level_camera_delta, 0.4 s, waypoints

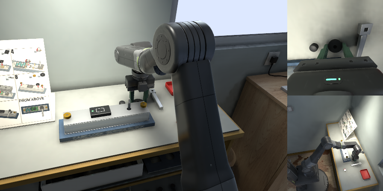R 18 565 758, 0 100 0, 95 0 32, 47. Base. Camera 587, 4 58 82, 100 -7 0

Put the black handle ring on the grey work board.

R500500500500500500515 B500500500
